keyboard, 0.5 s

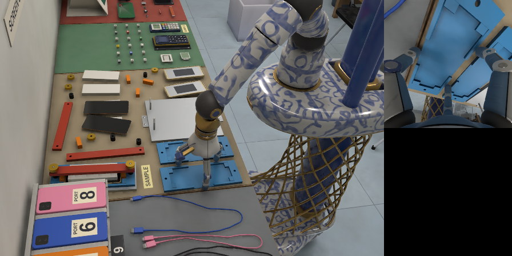R 83 871 815, -2 100 6, -21 -6 98, 116, tips 0 -66 147, 57 33 147, -57 33 147. Base. Camera 892, 4 66 75, 100 -7 0

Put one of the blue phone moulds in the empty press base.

> f5 x1
